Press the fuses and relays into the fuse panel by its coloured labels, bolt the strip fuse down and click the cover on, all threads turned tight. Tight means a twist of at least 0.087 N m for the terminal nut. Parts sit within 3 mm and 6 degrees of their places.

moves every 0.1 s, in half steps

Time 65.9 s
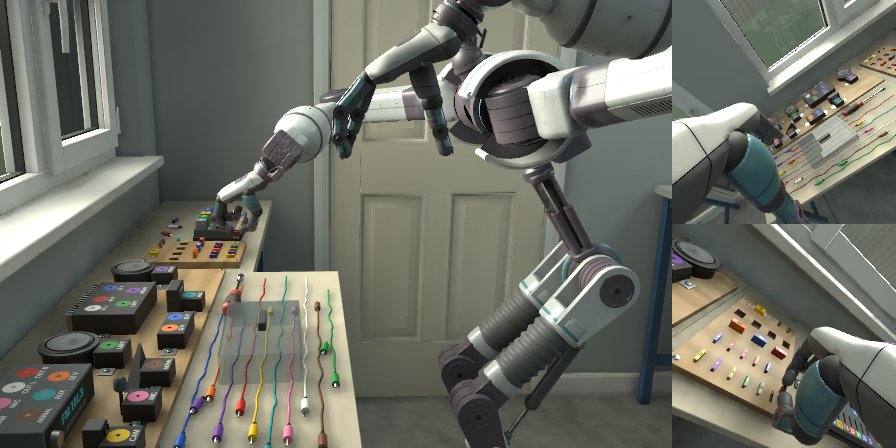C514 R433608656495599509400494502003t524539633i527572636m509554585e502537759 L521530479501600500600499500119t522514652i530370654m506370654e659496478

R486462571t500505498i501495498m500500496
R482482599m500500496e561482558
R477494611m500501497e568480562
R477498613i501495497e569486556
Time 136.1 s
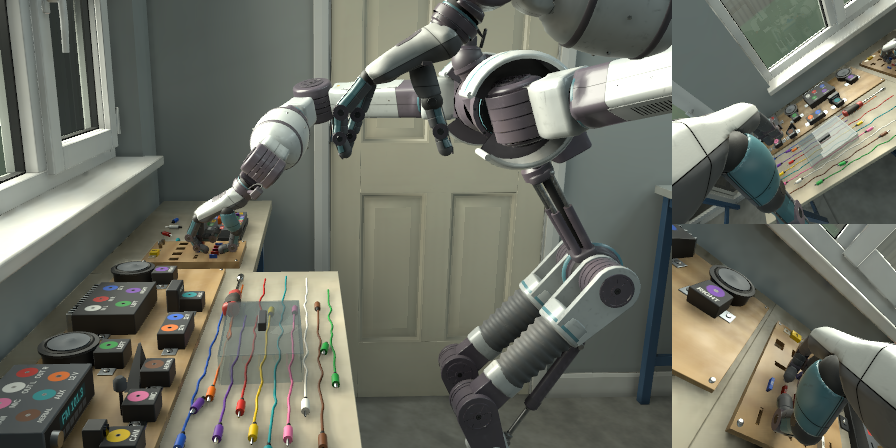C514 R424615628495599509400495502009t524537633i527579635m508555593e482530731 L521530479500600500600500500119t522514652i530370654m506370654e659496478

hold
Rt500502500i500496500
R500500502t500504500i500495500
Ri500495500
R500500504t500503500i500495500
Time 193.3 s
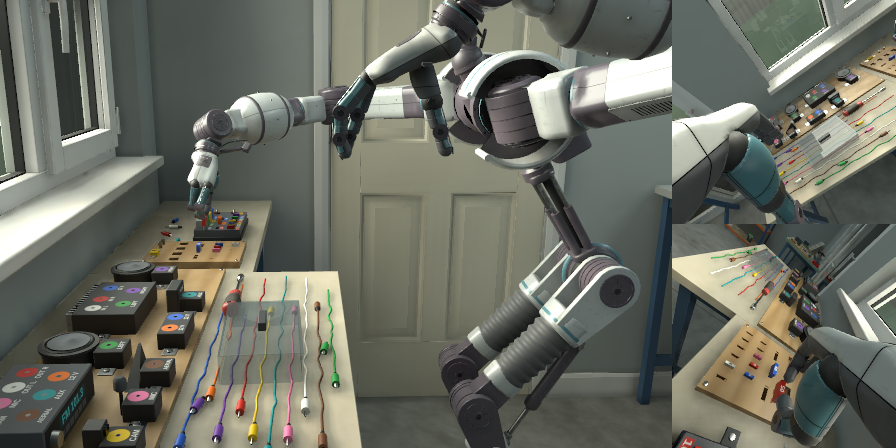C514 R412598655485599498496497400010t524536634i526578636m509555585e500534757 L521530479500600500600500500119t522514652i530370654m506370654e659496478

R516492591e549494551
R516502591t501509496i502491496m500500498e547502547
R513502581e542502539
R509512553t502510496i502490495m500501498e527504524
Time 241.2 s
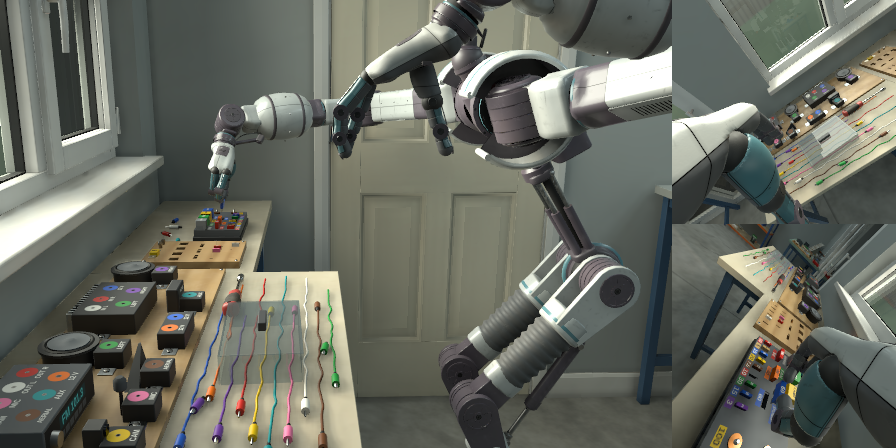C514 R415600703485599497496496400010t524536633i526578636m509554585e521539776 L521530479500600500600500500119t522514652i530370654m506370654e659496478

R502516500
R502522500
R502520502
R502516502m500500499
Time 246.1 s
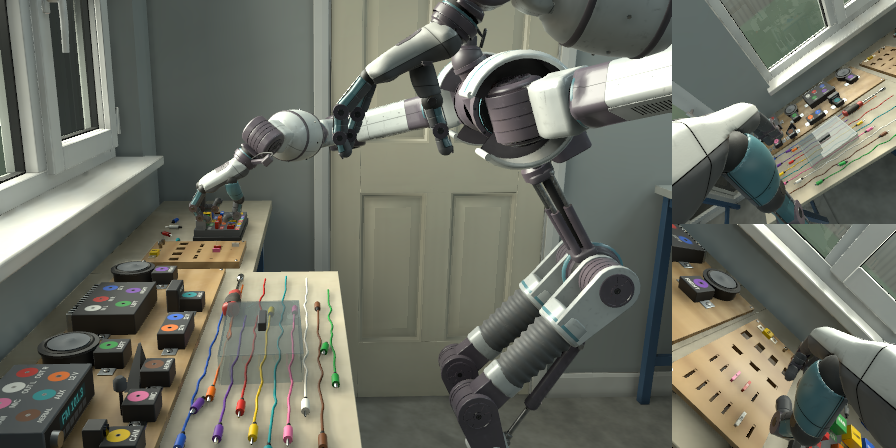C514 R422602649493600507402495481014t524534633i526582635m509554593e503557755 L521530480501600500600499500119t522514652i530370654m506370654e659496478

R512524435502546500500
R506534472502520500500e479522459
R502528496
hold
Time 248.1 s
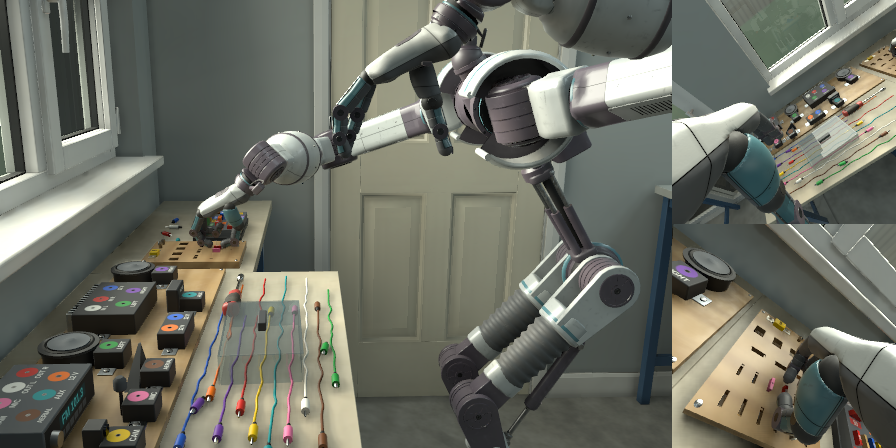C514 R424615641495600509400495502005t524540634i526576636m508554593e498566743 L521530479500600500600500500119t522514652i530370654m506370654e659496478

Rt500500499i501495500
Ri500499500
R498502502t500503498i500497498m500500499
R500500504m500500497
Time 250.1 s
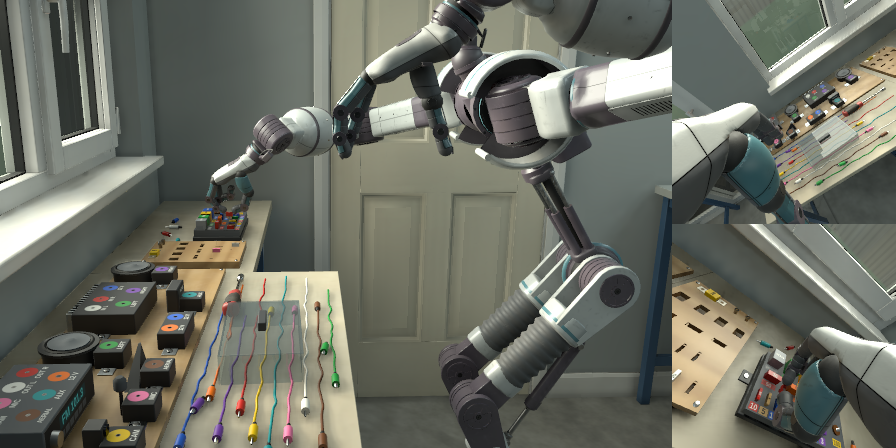C514 R425603685495600509400495502003t524541634i527573636m509556579e523552774 L521530479500600500600500500119t522514652i530370654m506370654e659496478

R502502590e557476544
R502510560
R502520530
R499516510
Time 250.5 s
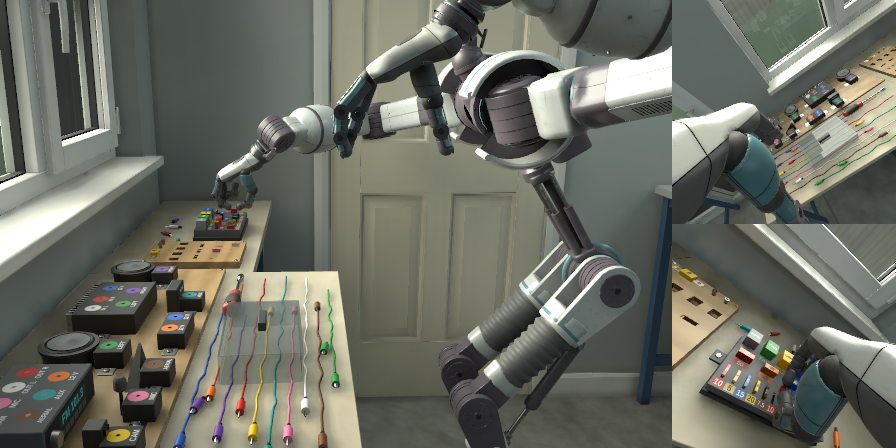C514 R425605699495600508400495502003t524541634i527573636m509556579e532549781 L521530480500600500600500500119t522514652i530370654m506370654e659496478

hold
hold
hold
hold
hold
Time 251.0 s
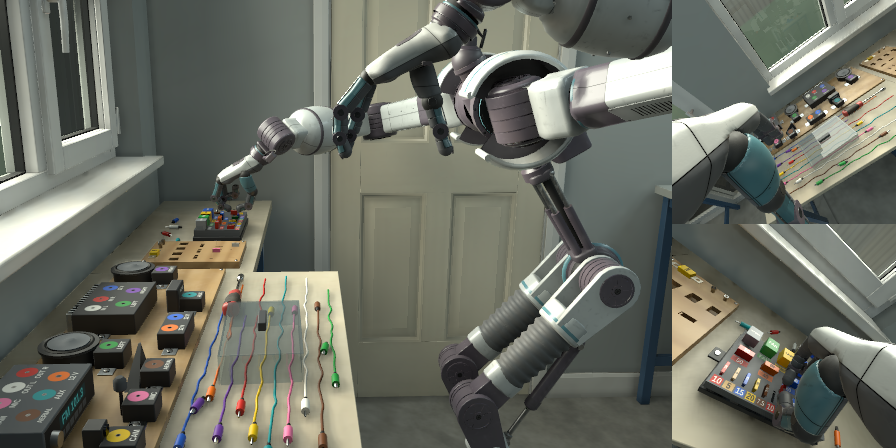C514 R425606699495600508400495502003t524541634i527573636m509556579e532549781 L521530480500600500600500500119t522514652i530370654m506370654e659496478

R500510498
R500520498
R500520500
R500514500
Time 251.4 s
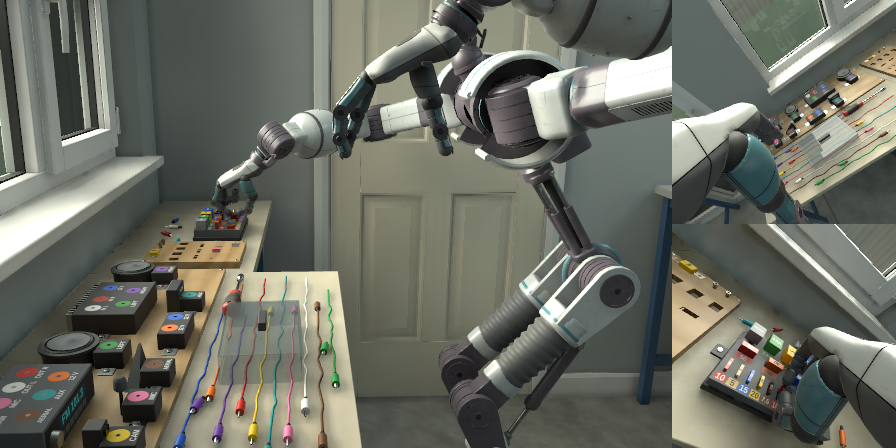C514 R425609699495600508400495502003t524541634i527573636m509556579e532551780 L521530479500600500600500500119t522514652i530370654m506370654e659496478

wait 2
R500502500
hold
Rt502512494i502489494
R500506500t502514493i502487493
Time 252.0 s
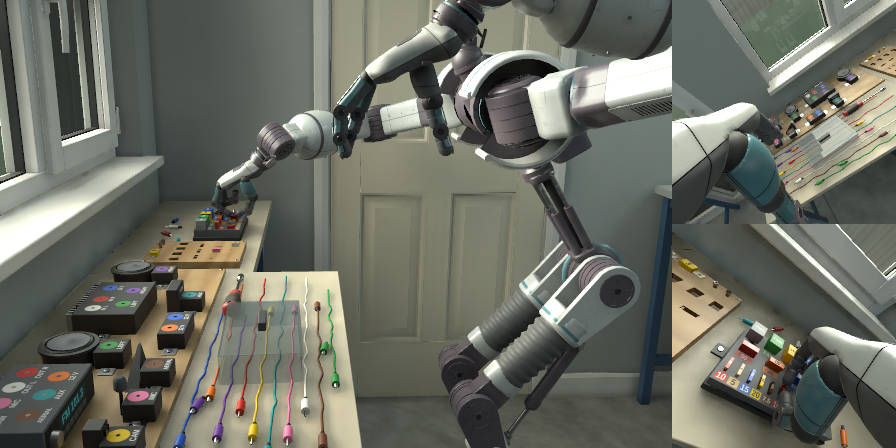C514 R425610699495600508400495502003t524541634i527573636m509556579e532551780 L521530479500600500600500500119t522514652i530370654m506370654e659496478

R500510502t502515493
R500514502i503486493
R500518502
R500522502
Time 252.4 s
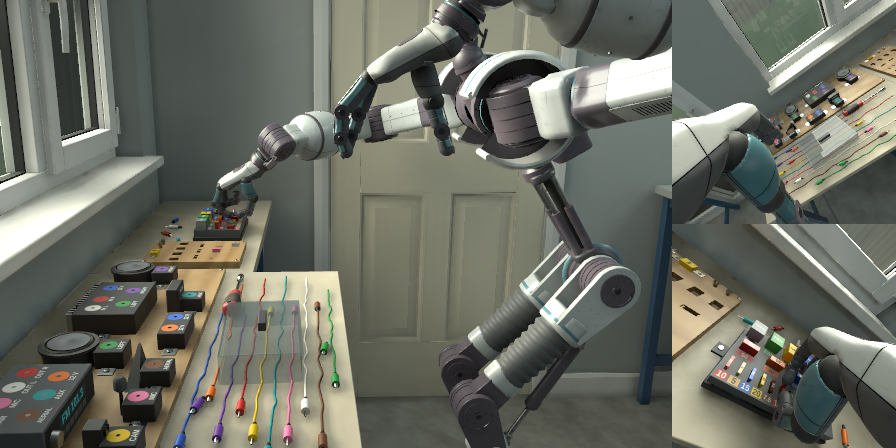C514 R425610699495600508400494502003t524541634i528573636m509556579e532552780 L521530479500600500600500500119t522514652i530370654m506370654e659496478

R498524504
R498526504
R500524502
hold
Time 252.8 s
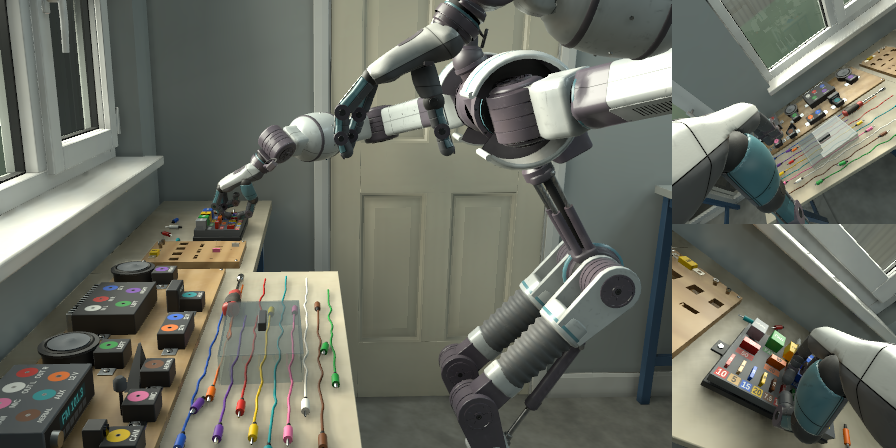C514 R425611699494600508400494502003t524541633i528574636m509556579e532552780 L522530479500600500600500500119t522514652i530370654m506370654e659496478

R500522502
R500510500
R500500498
R500498498
hold
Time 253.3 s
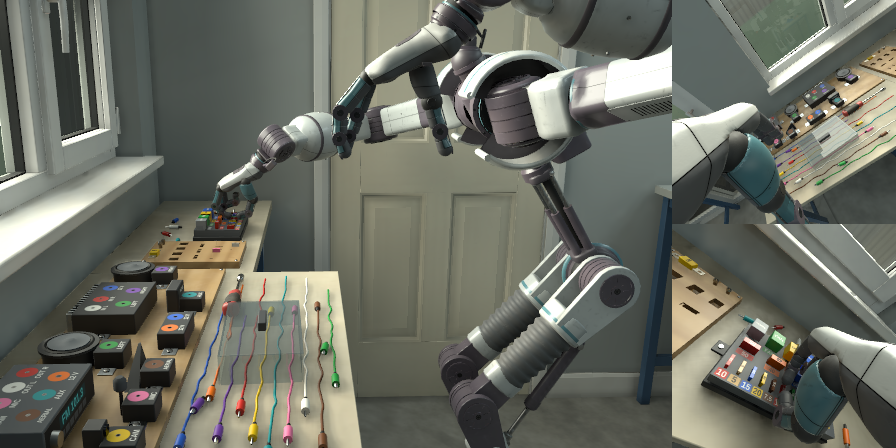C514 R425611699495600508400495502003t524541634i528573636m509556579e532552780 L521530480501600500600499500119t522514652i530370654m506370654e659496478

hold
hold
R498498500t501511495i501489494
R498496500t500504498i500496498
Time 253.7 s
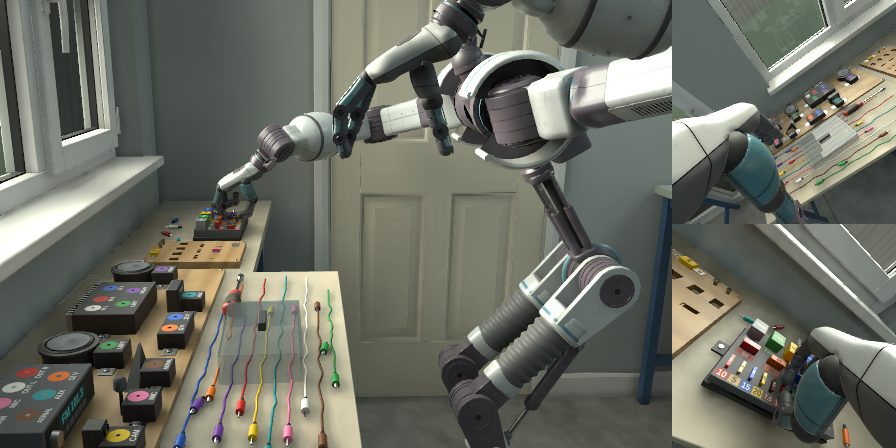C514 R425611699495600508400495502003t524541634i527573636m509556579e532552780 L521530480500600500600500500119t522514652i530370654m506370654e659496478

R500494500t500499500i500501500
R500488500
R500480500t500498500i500502500
R500474502t500498500i500503500m500499502e498484502
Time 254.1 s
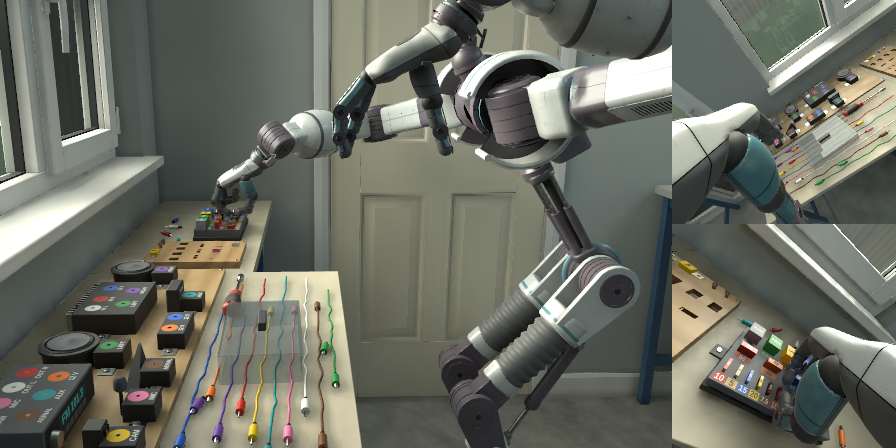C514 R425608699495600508400495502005t524540634i527575636m509556579e532551780 L521530479500600500600500500119t522514652i530370654m506370654e659496478

R501474518498502502500t500495499i499506499m500499507
R500476538494502504500i499506499
R498486560490502507500i499504499m500500507
R497496576487502509500t500499500m500500507
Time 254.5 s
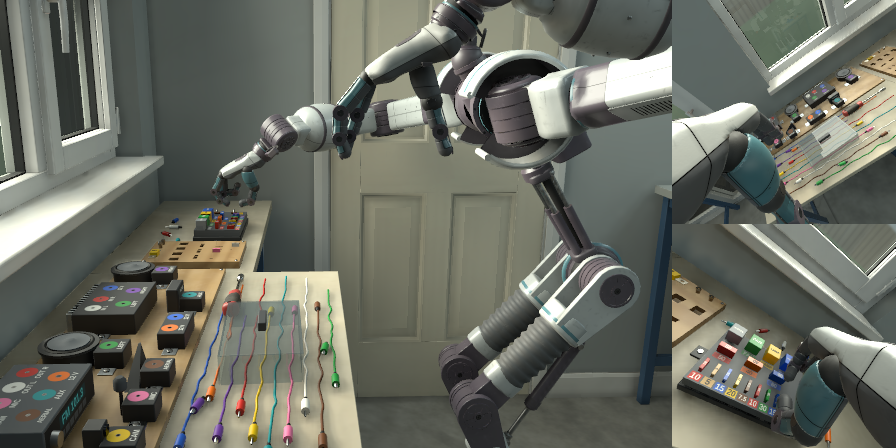C514 R425604708491600503400491504012t524536633i526581635m509555587e538547784 L521530479500600500600500500119t522514652i530370654m506370654e659496478

R500504564488502507500m500499506
R500508540492500505500m500499505
R499508516
hold
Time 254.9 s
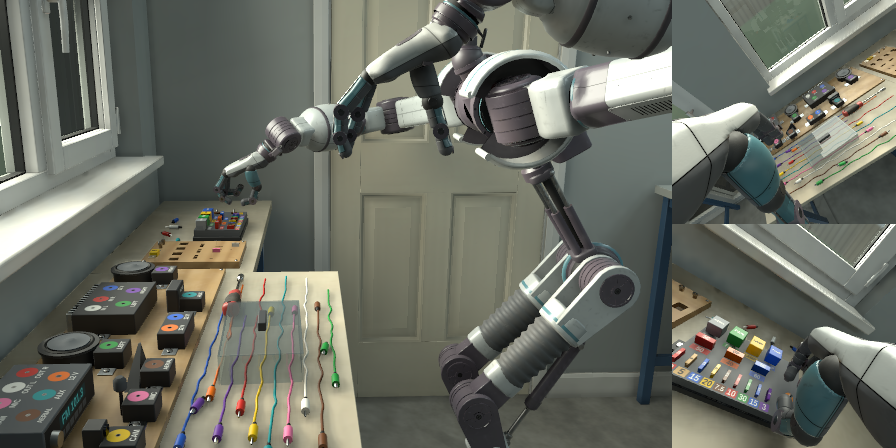C514 R424605715488599498401488504011t524536633i526581635m509554593e547546789 L521530480500600500600500500119t522514652i530370654m506370654e659496478

hold
hold
R502500474496502502500t500501500i500498500
R501502446494502504500t500505500i500495500e477508489
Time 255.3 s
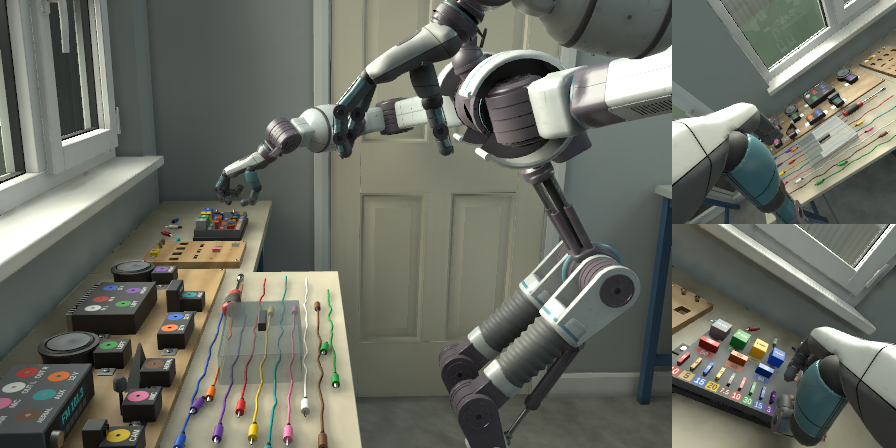C514 R425605712487599497401488506010t524536633i526580635m509554593e546546788 L521530480500600500600500500119t522514652i530370654m506370654e659496478

R501504420494502508500
R502504404491502509500i500495500
R504506402490502507500t500502500i500495500
R503506412490502507500i501495500
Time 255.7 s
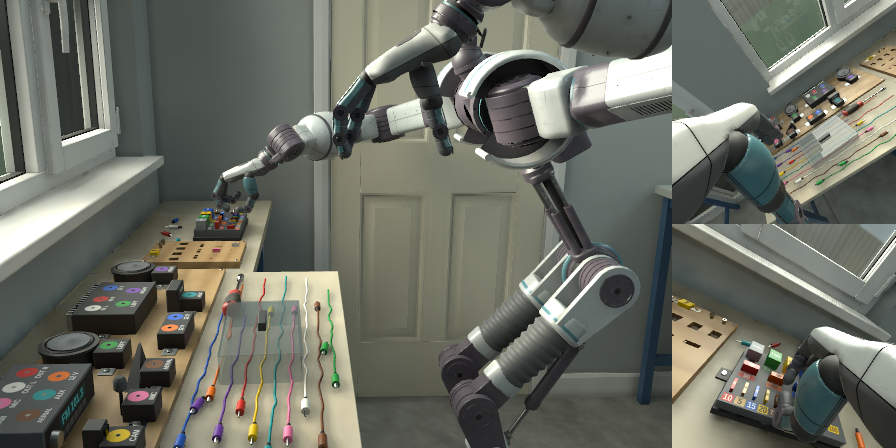C514 R425606692482598490402482508002t524541633i527574635m509554593e539552783 L521530479501600500600499500119t522514652i530370654m506370654e659496478

R502514440t500502500i501495500
R502520468498500502500t500503500i501495500e485514489
R501516488498500502500t500504500i500495500
Rt500504500i500495500
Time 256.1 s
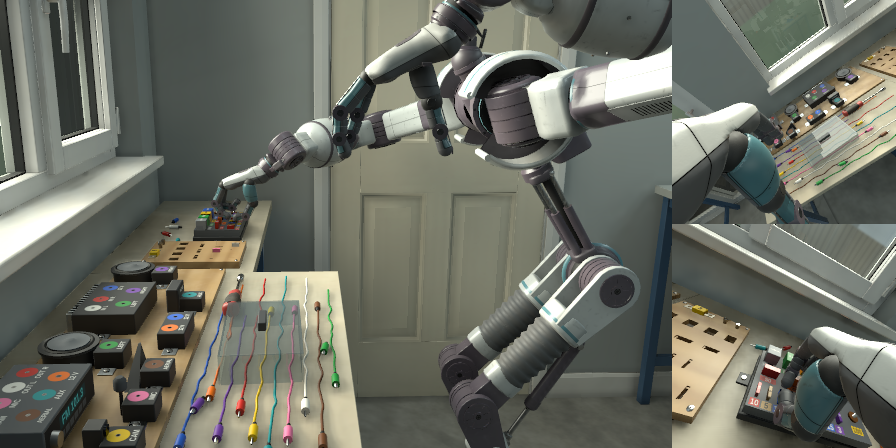C514 R425609685480597488402481509000t524544633i527568635m509554593e535556780 L521530479501600500600499500119t522514652i530370654m506370654e659496478

Rt500504500
Rt500504500
Rt500504500
R500506500t500505500
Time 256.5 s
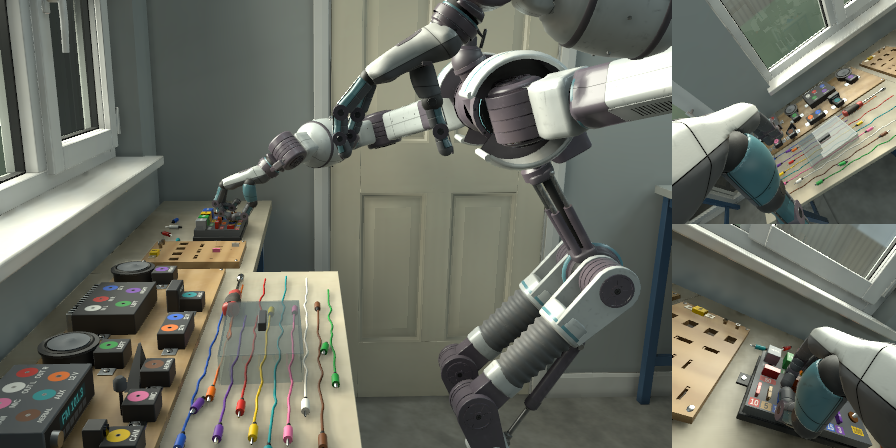C514 R425609685480597488402481509000t524548634i528566636m509554593e535556780 L521530479500600500600500500119t522514652i530370654m506370654e659496478

R500512500t501503498i501496498
R500518500t501501499i501497499m500500497
R500522500t500501499m500499496
R500528500t502511495i502489493
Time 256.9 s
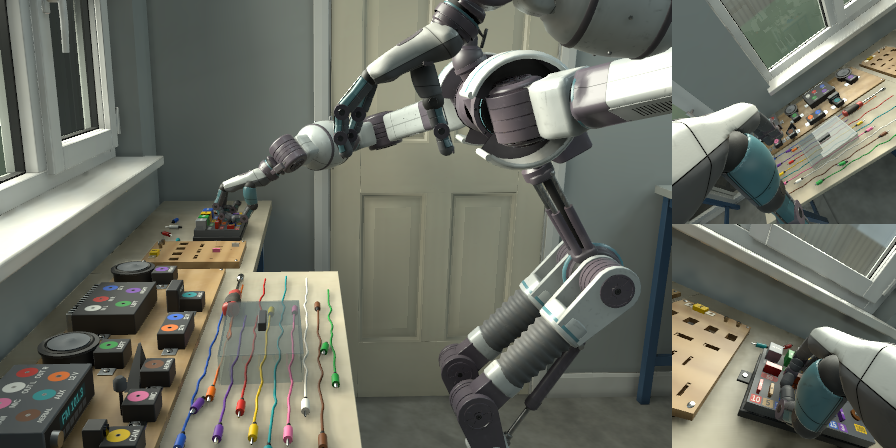C514 R425611685479597488402480509000t524549632i528565635m509554590e535557780 L522530479500600500600500500119t522514652i530370654m506370654e659496478

R498536500t503521489i504480486m500500496
Rt505526484i505474481m500500496
R496530502m500500496
R496508502i505475482m500500496
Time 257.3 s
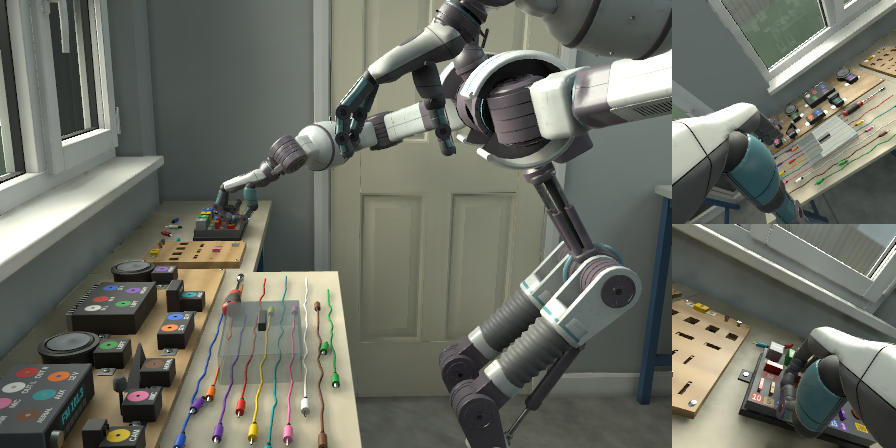C514 R426611685479597488402480509000t523551631i528564634m509553585e535558780 L522530479500600500600500500119t522514652i530370654m506370654e659496478

R496488502m500500496
R498484500m500500496
R500488500i505476482m500501497
Rt506525484i505477482m500501498
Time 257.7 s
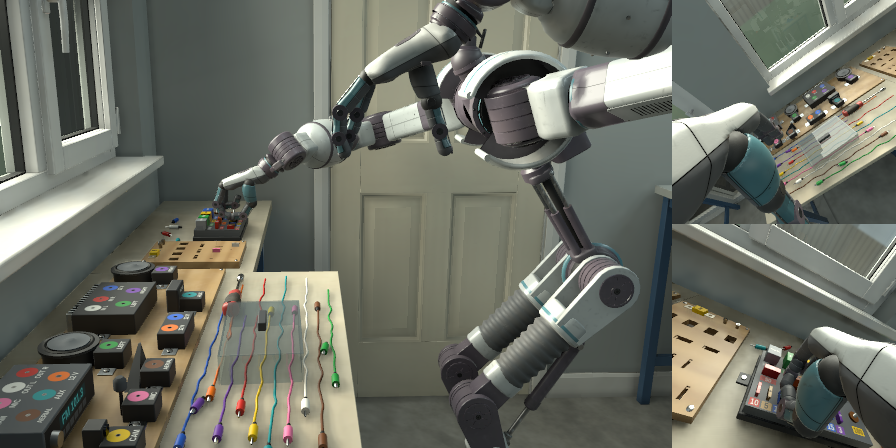C514 R425609685480597488402481509000t523551632i528563634m509554581e535557780 L521530480500600500600500500119t522514652i530370654m506370654e659496478

Rt505524484i505478483m500502498
Rt504519487i504482486m500501497
Rt504516490i504485489m500501497
R500498500t504513491i504487490m500500497
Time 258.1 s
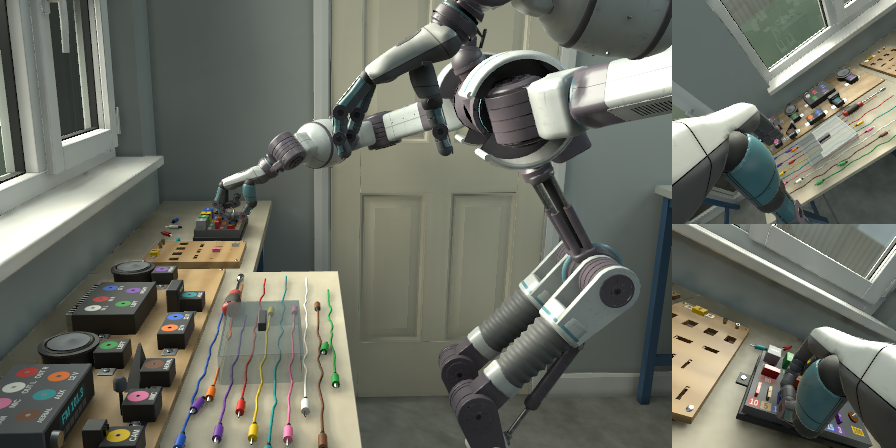C514 R425609685480597488402481509000t523551632i528563634m509556578e535557780 L521530480500600500600500500119t522514652i530370654m506370654e659496478

R500482498t503507494i503494494m500499501e494486500
R495464492t501493499i500509499m500499507
R476468464500498496500t500482502i498520502m500500511
R456486435500498494500t499481504i497521504m500500509
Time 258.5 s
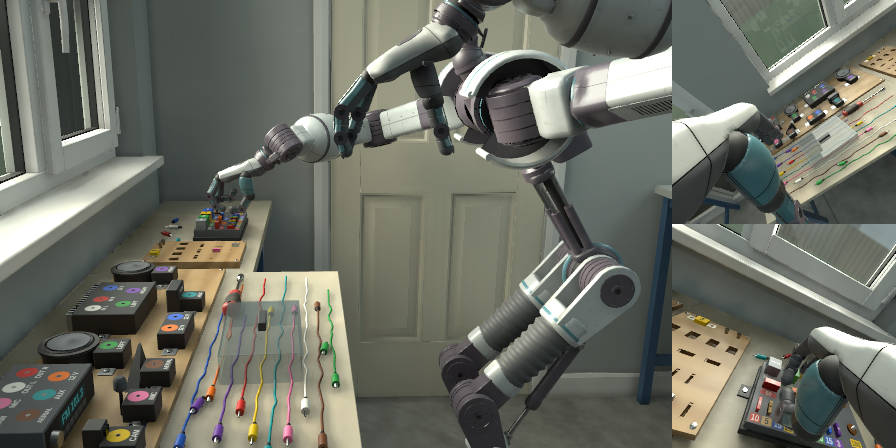C514 R422603680481597488402482508004t524540631i529576634m509555585e531555779 L521530480500600500600500500119t522514652i530370654m506370654e659496478

R441498416500498492500t499487502i498513502m500500508
R437500414502496492500i499504500m500500506e410516428
R439498412502496494500t500501500i498499500e414508427
R441496412500498494500e419508421
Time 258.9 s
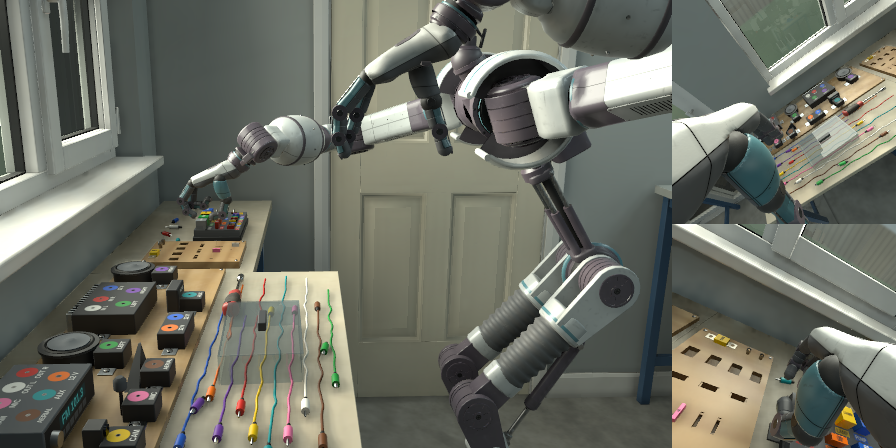C514 R409603662487599489401488506016t523533633i527583636m509555592e512559763 L521530479501600500600499500119t522514652i530370654m506370654e659496478

R441498412500498494500t501502500i499498500m500500501e423508417
R439500414500496494500e429506415
R439502412500496494500t501501500e433504414
R439500414500498494500i500499500e437500410
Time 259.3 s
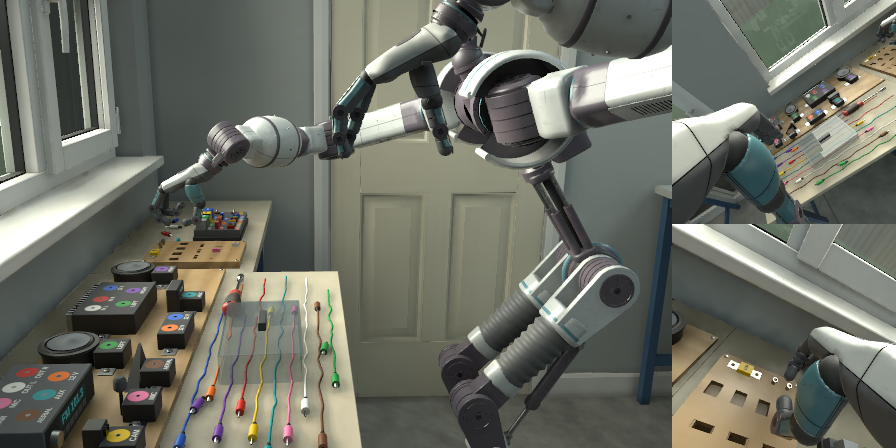C514 R396603643493599489400494503013t524534633i526582636m509555593e497560745 L521530480501600500600499500119t522514652i530370654m506370654e659496478

R445504418500498496500e445500412
R450508427500498496500t500501500e453498419
R469524454500498498500
R485530481
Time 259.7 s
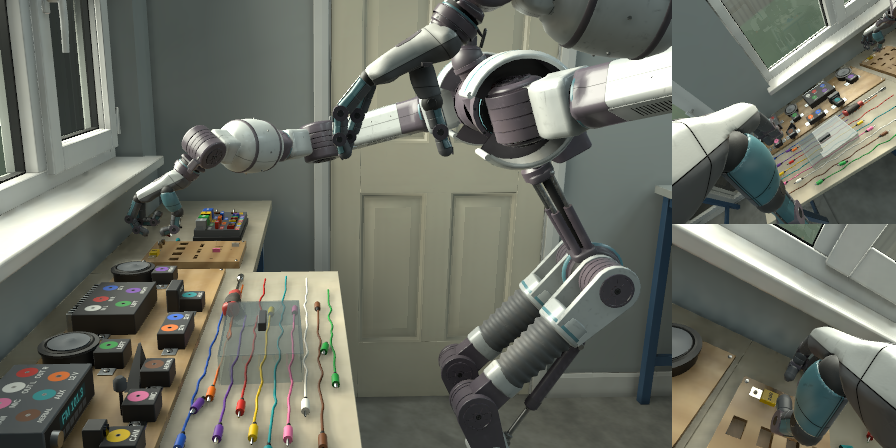C514 R388606629497599489400497502012t524535633i526581636m509555593e487560728 L521531479501600500600499500119t522514652i530370654m506370654e659496478

R498524500
hold
hold
R500502500
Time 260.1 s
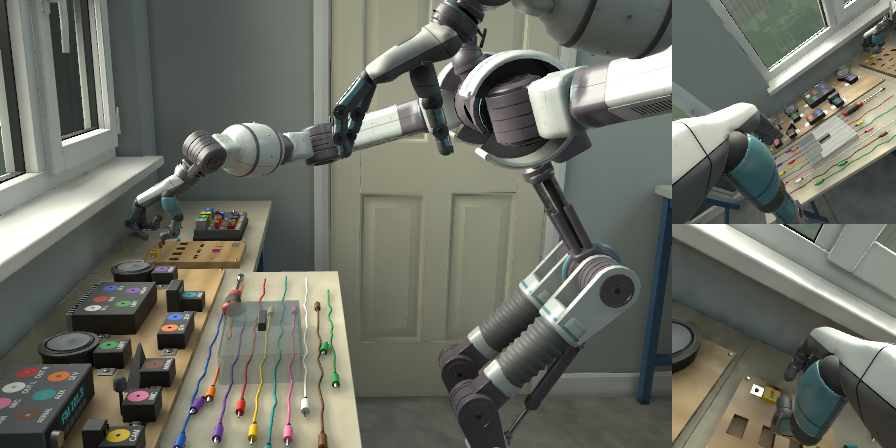C514 R388608630496599489400496502012t524535633i526581636m509555593e487562728 L521530480500600500600500500119t522514652i530370654m506370654e659496478

hold
hold
R500514492
R501526486
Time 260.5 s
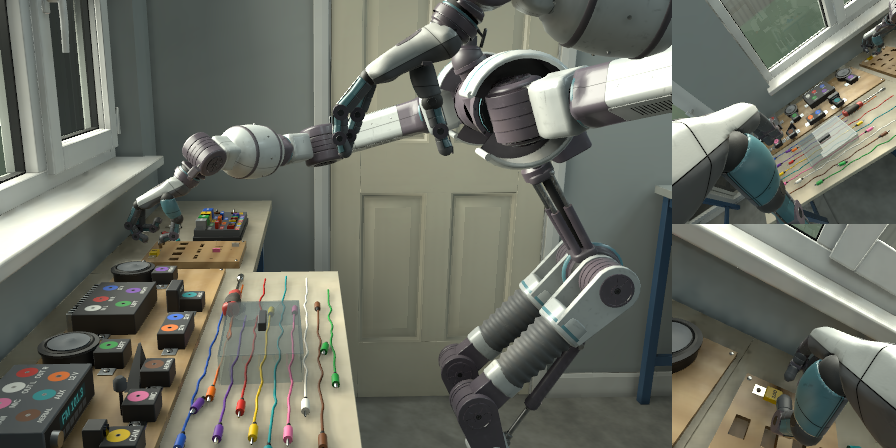C514 R388610629496599489400496502012t524535633i526581636m509555593e487563727 L521530480500600500600500500119t522514652i530370654m506370654e659496478

R503534486
R500530494
R500518498
hold
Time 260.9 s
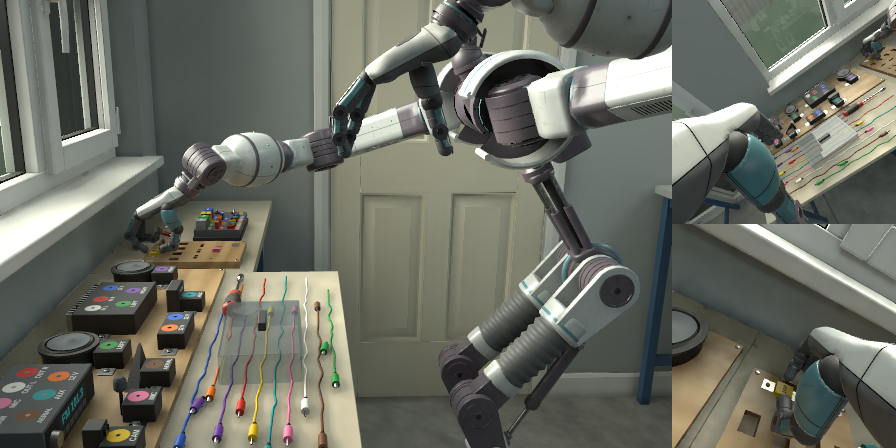C514 R388615627496599489400496502012t524535633i526581636m509555593e488566725 L521530479500600500600500500119t522514652i530370654m506370654e659496478

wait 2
Ri500498499
Rt500504500i500495500
hold
Ri501495500
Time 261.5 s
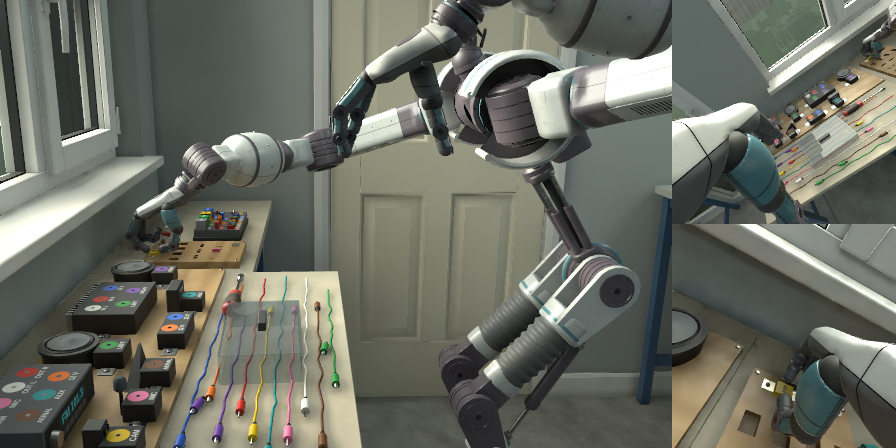C514 R388615627496599489400496502008t524538633i526578636m509555593e488566725 L521530479500600500600500500119t522514652i530370654m506370654e659496478

Rt500502500i501495500
Ri501495500
Rt500499500i500498500
Rt500501499i500498498m500500499
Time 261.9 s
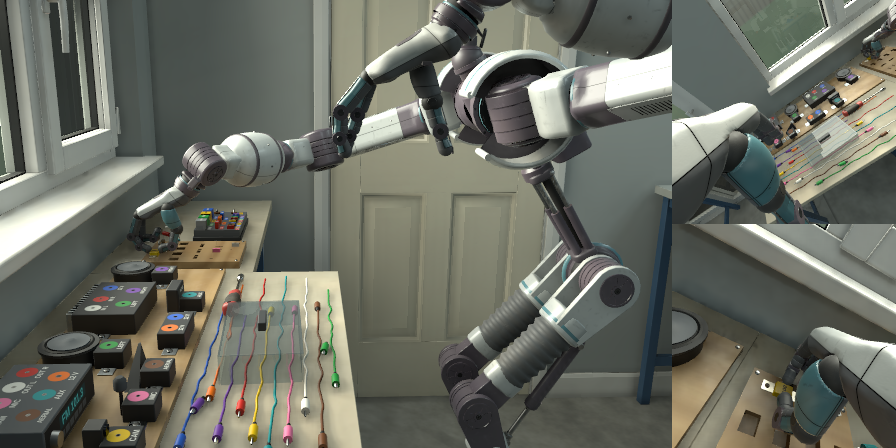C514 R388615627496599489400496502005t524539633i527573636m509555593e488566725 L521530479500600500600500500119t522514652i530370654m506370654e659496478

R500500500i500498498m500500497
R500496500t501504499i501496499m500499496
R500492500m500500496
R500490500t501505499i501496499m500500496
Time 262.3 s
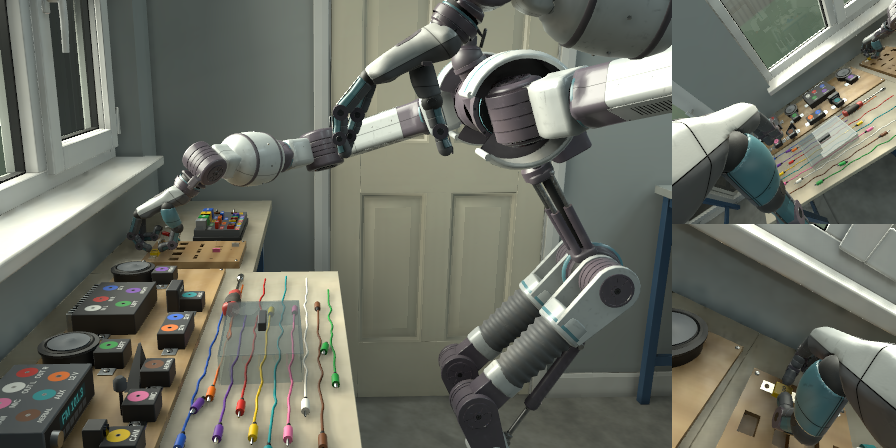C514 R388614627496599489400496502004t524539633i527573636m509554589e488565725 L521530479500600500600500500119t522514652i530370654m506370654e659496478

R500486500t500506498i500495498m500500496
R500468504500498500500t500507497i500494497m500500496e496478508
R503448510500494500500m500500497
R508440533500484500500t501508497i501493497m500501497
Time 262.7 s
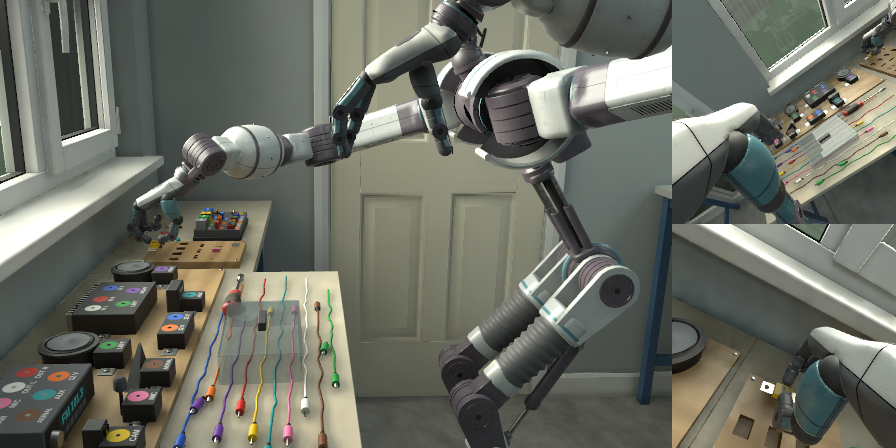C514 R388608628496599489400496500004t524539633i527573636m509554584e487562727 L521530479500600500600500500119t522514652i530370654m506370654e659496478

R515450557500474498500
R519466581500464500500t502509496i502492496m500501497
R524486596500456500500e550478593
R528500602500452498500t502510496i502491495m500500497e556480592
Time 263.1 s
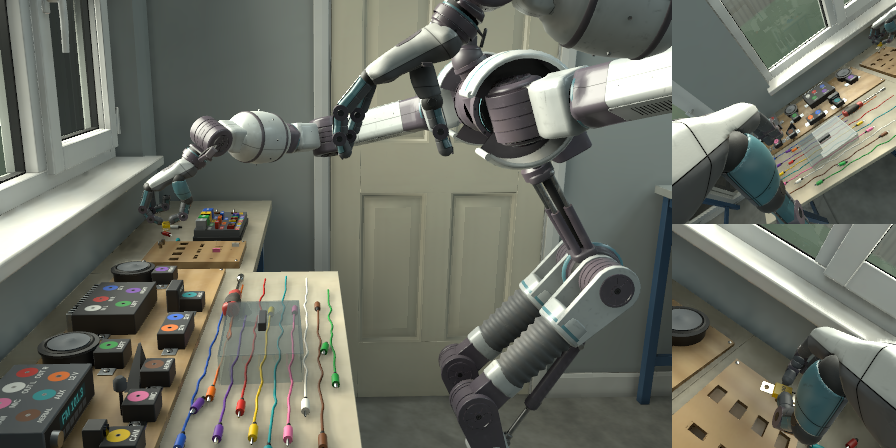C514 R392601644499599489403496475004t524539633i527573636m509556581e494557743 L521530479500600500600500500119t522514652i530370654m506370654e659496478

R528498602498450498500e555482580
R528500602498450498500e554488569
R528500602498450498500e549492557
R528502602498450498500e543496547
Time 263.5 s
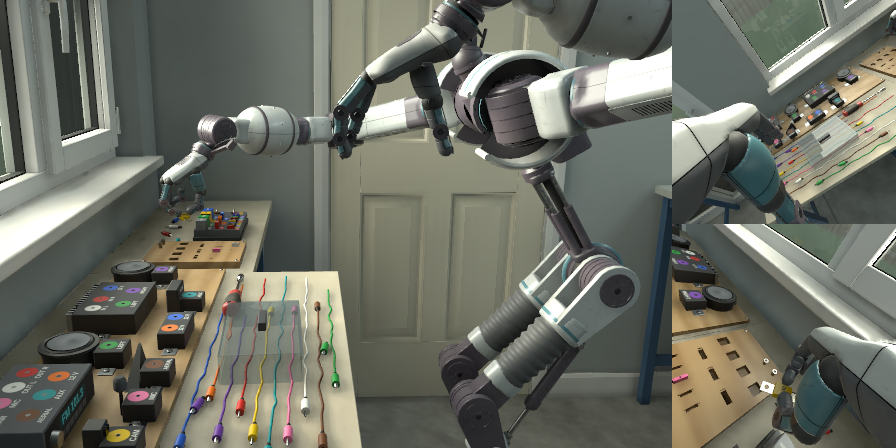C514 R399600665503599490419496442004t524540634i527573636m509555579e506554759 L521530479500600500600500500119t522514652i530370654m506370654e659496478

R528502602500452498500e536498536
R528502602500452498500e530500528
R528502600500450498500e525500522
R528500602500450498500e517500515
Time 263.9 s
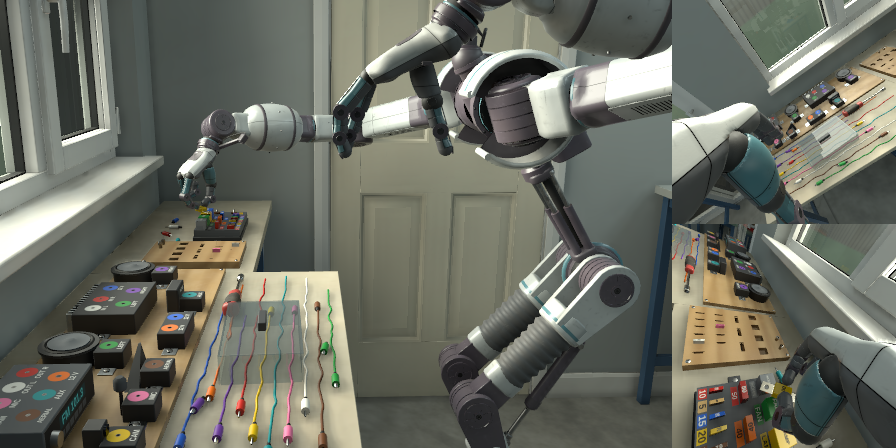C514 R404600687506599492445496417004t524540634i527573636m509555579e513553766 L521530479500600500600500500119t522514652i530370654m506370654e659496478

R528502600500450498500e509500509
R528502602500452498500e504496504
R530504600500452496500e498494500
R528510592500454496500e492494496
